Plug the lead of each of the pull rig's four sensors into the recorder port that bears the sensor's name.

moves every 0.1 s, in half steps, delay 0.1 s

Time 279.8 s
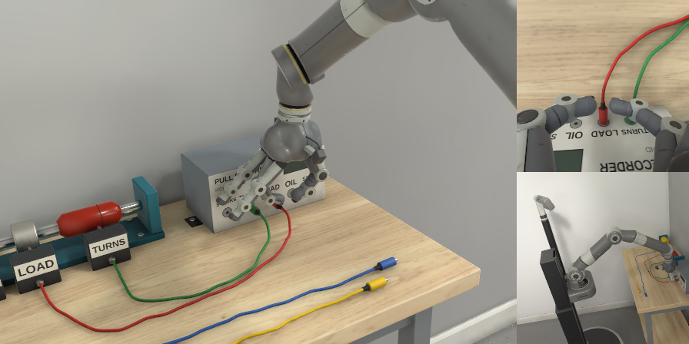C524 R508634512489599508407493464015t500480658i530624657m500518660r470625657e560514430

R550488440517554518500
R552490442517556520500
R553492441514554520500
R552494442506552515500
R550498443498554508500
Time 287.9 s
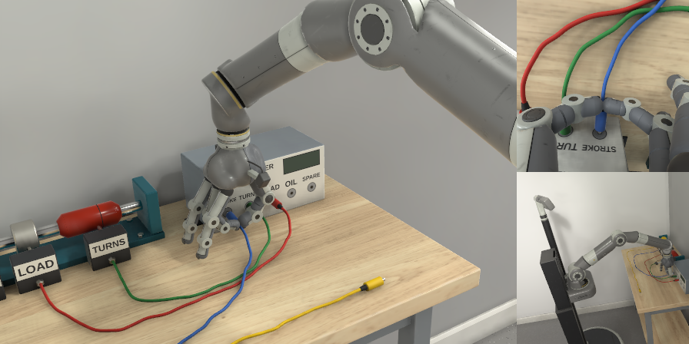C524 R482643506499600503415500447000t500488658i530595676m500509660r470595676e541535434

R493486511
R491486517
R491488519
R490490522
R492494518
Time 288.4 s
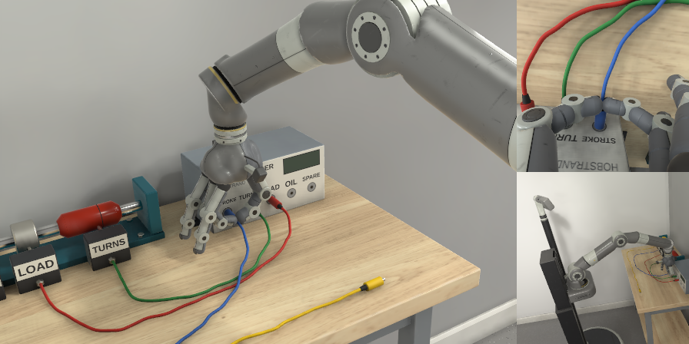C524 R481642507499600502415500448000t500488659i530595676m500509661r470595676e540538435

R492494518
hold
hold
R494494513
R497496506
R499496503
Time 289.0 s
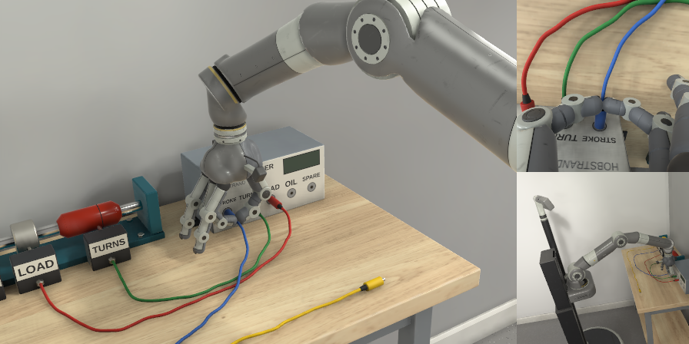C524 R481642507499600502415500448000t500488659i530595676m500509661r470595676e541537435

R501496497
R501496497
Rt500522484
hold
hold
R500498500
